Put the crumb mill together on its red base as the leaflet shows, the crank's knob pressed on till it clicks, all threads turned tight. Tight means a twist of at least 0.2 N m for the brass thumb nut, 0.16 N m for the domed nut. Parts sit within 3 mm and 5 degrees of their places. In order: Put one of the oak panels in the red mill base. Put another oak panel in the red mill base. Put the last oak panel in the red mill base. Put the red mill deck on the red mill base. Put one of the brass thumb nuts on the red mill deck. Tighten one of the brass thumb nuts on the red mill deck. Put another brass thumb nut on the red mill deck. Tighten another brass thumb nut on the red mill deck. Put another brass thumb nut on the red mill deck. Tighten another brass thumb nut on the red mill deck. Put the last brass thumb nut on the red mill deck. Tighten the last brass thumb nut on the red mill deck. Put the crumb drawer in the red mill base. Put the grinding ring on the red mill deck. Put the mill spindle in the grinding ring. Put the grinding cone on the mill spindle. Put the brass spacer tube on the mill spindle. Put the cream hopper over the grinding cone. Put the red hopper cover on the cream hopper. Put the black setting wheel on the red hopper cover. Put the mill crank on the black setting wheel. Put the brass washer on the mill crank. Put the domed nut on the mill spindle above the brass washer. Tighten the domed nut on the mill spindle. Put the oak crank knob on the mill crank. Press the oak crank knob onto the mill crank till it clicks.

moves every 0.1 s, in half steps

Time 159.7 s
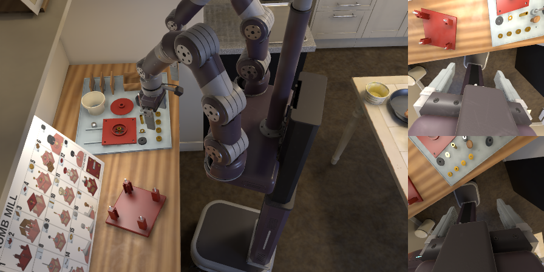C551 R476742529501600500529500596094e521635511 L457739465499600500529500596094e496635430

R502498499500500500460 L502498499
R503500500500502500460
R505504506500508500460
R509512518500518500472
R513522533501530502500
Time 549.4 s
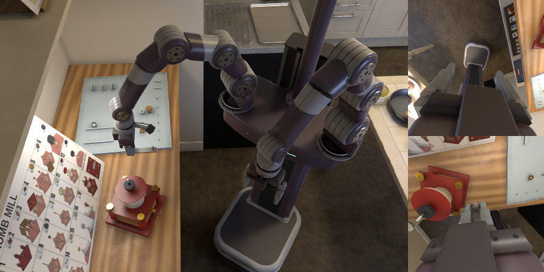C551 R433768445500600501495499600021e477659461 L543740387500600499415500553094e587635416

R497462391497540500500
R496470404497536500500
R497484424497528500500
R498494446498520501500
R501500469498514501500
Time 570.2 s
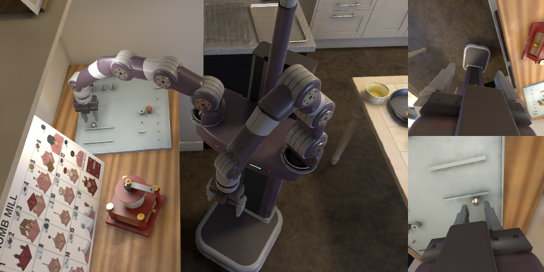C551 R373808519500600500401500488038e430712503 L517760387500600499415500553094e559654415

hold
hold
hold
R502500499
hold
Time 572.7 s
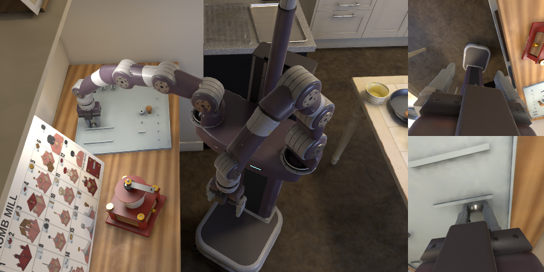C551 R373819522500600500401500489028e429724504 L517760387500600499415500553094e560655416

hold
R503498500500500500495
hold
R503498500500500500495
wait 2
R503494500
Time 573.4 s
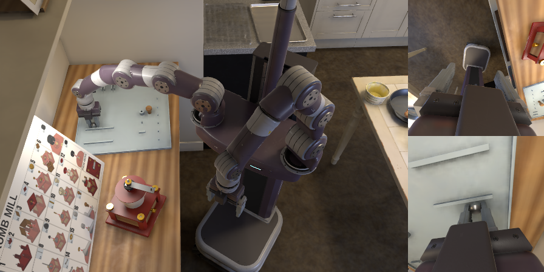C551 R373819522500600500401500489025e429724504 L517760387500600499415500553094e560655416

R503488500
R505472496
R510460487500496500500
R524456466500486500500
R539456442500476500500
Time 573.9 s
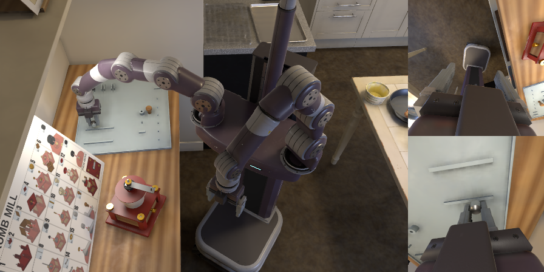C551 R375812518500600500401500485025e430714502 L517760387500600499415500553094e560655416

R548452422500468500500
R555448411499462498500
R559446406499460498500
R557448407499460498500
R557446407499456498500
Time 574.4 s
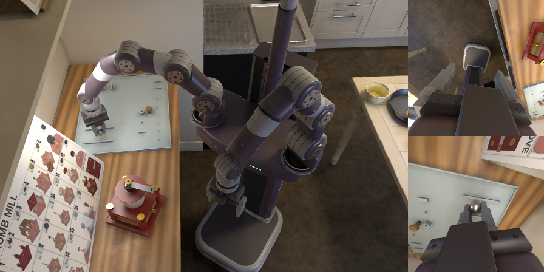C551 R390797492499600501415499448025e438691489 L517760387500600499415500553094e560655416

R559446409499456496500
R560446408499454496500
R559446406499452498500
R559448409499452498500
R559446409499450498500
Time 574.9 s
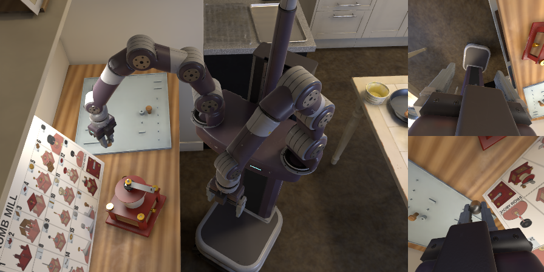C551 R406783467499600501446500416025e452675475 L517760387500600499415500553094e560656416

R557446407499448498500
R557446407499448498500
R559444406499448498500
R559444406499446498500
R557444407498444497500
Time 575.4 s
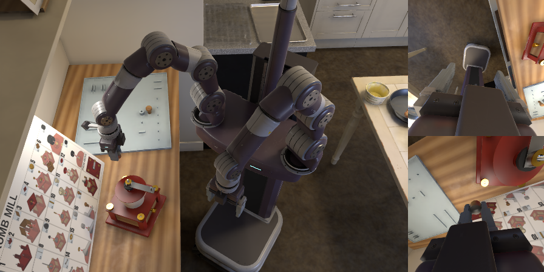C551 R421768441499600501493501400025e467665465 L517760387500600499415500553094e560656416

R559446409498446497500
R557454413499448498500
R553464418499450498500
R543486431499458498500
R532506447499468498500
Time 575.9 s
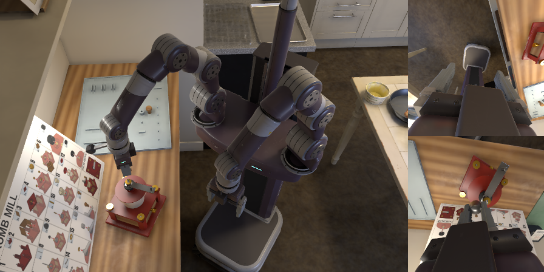C551 R434761420499600501537501407025e476662458 L517760387500600499415500553094e560656416

R521510466499480498500
R514506482499490498500
R508502494
hold
R501498502
hold
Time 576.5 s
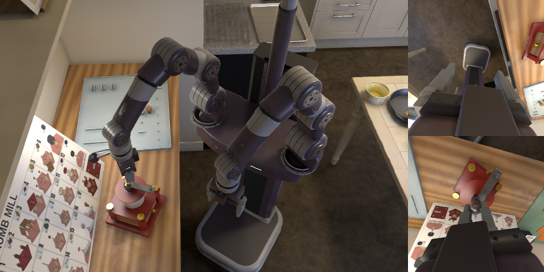C551 R436762416500600500543500410025e476663455 L517760387500600499415500553094e560655416

hold
hold
hold
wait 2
R502498499
R498498497
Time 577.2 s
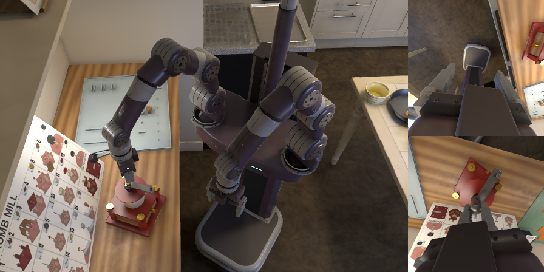C551 R436762416500600500543500410025e476663455 L517760387500600499415500553094e560655416

R492500493500498503500
R490500490
R494498492498500501500
R498498497
R500500500
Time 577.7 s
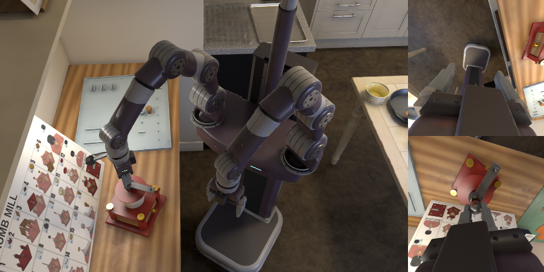C551 R433763414499600500544500410025e475664453 L517760387500600499415500553094e560655416

R503504500
R503508500
R501512502
R501510502
R503506500
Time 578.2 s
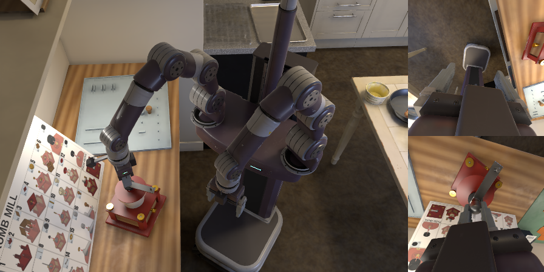C551 R433765414499600500544500410025e474665452 L517760387500600499415500553094e560655416

hold
hold
R501502504500548500500
R501502507499598498500
R503502508499614498500
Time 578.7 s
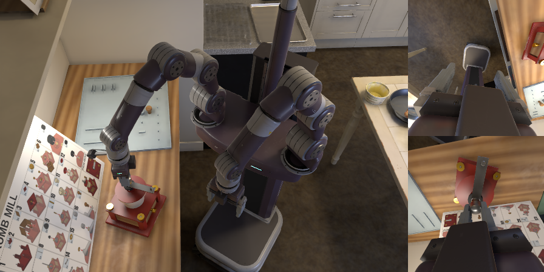C551 R433765415499600500498500400025e473665453 L517760387500600499415500553094e560656416

R503502508499616498500
R505502506499616498500
R508502507499614498500
R509502505499614498500
R508502504499616498500
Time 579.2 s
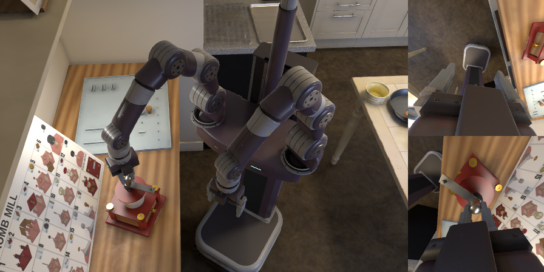C551 R434765416499600500410499457025e474665453 L517760387500600499415500553094e560656416

R508502504499616498500
R510502503499616498500
R508502501500614497500
R507502499500616497500
R509502498499616498500
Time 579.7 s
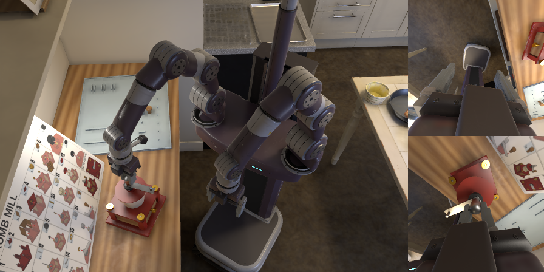C551 R435765416499600501421499561025e475664453 L517760387500600499415500553094e560656416

R509502498499614498500
R508502497499616498500
R506502495498616497500
R504502495498614497500
R504502495499616498500
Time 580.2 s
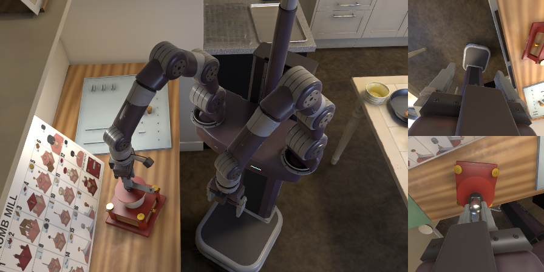C551 R436766414500600500518500598025e475665453 L517760387500600499415500553094e560656416

R502502496499616498500
R500502497497616500500
R499502496497616500500
R498502497497616500500
R497502500497614500500
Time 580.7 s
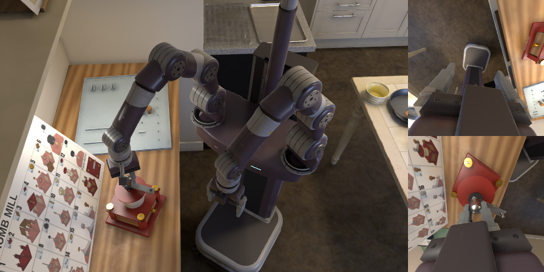C551 R435766413500600500596500528025e474665452 L517760387500600499415500553094e560656416

R497502500499614498500
R496502501499616498500
R497502502499608498500
R500502503498566501500
R502502503498524501500
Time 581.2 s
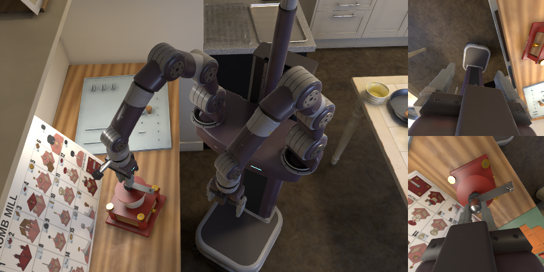C551 R434766413499600499585500447025e474665452 L517760387500600499415500553094e560655416

R504502502
hold
R503502500502500499510
R503502500502500499506
hold
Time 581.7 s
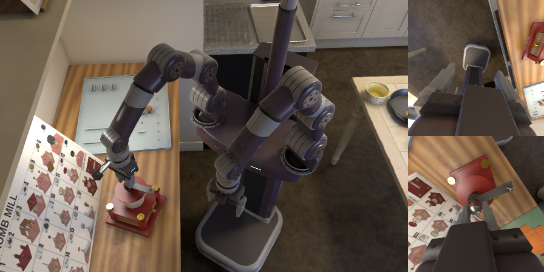C551 R434766413500600500585500447031e473666452 L517760387500600499415500553094e560656416

hold
R504498505498492501500
R506498508500452500500
R507498509500408500500
R506498508501388502500
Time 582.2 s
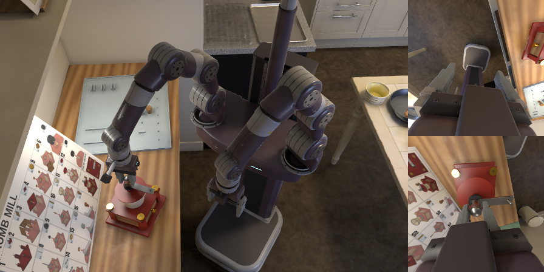C551 R435766414500600499600500491031e474665452 L517760387500600499415500553094e560655416

R504498505501384502500
R503496500500386500500
R503498500500386500500
R501498502501386502500
R501498502501386502500
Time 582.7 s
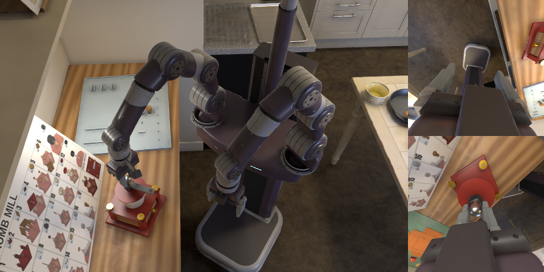C551 R435766415500600500552500585031e474665453 L517760387500600499415500553094e560655416

R501498502501384502500
R504498502501384502500
R504498502501386502500
R501498502500388500500
R501498502500386500500
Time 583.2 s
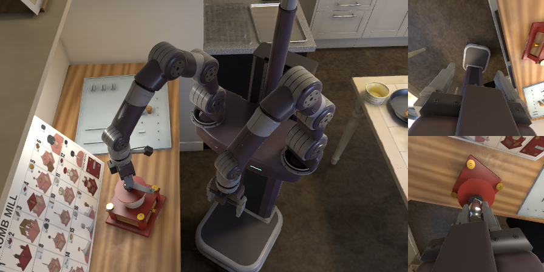C551 R435766415500600500447500585031e474665453 L517760387500600499415500553094e560655416

R501498502501386502500
R503498500501384502500
R503498500501386502500
R501498502501386502500
R501498502501384502500
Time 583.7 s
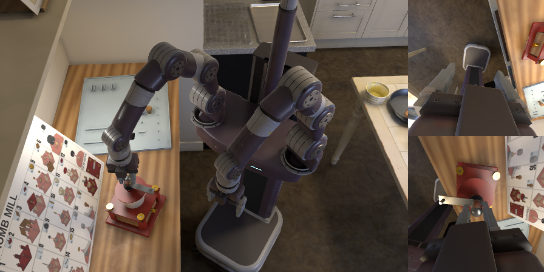C551 R435766415500600500400500490031e474665452 L517760387500600499415500553094e560655416

R503498500501384502500
R503498500501386502500
R501498502501386502500
R501498502501386502500
R503498500500386503500
